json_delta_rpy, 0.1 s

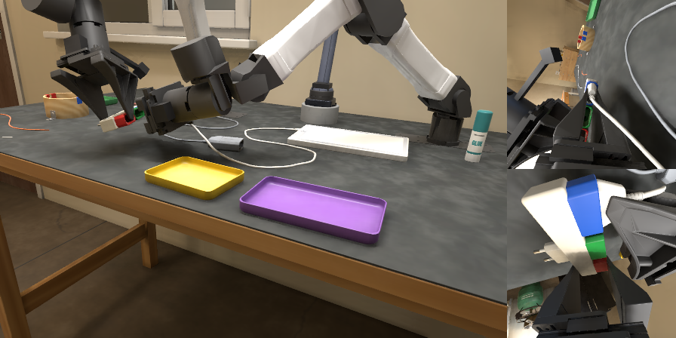R 465 -259 65, 31 40 -86, -29 90 32, 46. L 378 -247 71, -8 -96 -26, -11 27 -96, 12. Camera 926 203 206, -86 -36 -36, -40 92 4

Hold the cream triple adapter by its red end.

{"right": {"grip": 0.48}, "left": {"grip": 0.03}}
